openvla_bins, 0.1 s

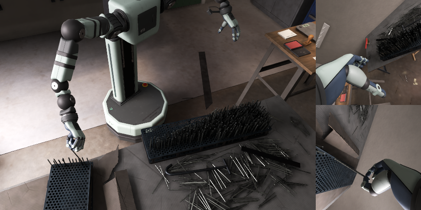R -344 185 998, -34 94 0, 89 33 -32, 0, tips 16 32 91, 16 45 92, 6 36 57, -8 35 51. L 367 -369 1318, -4 64 76, -73 -54 42, 81, tips 13 10 103, 18 -89 104, 3 -89 105, -11 -90 102. Base. Camera 1161, 4 -65 -76

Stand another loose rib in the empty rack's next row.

126 129 127 128 128 128 1 128 128 128 128 128 128 128 128 128 128 128 128 128 128 128 128 128 128 255 128 128 128 128 128 128 128 128 128 128 128 128 128 128 128
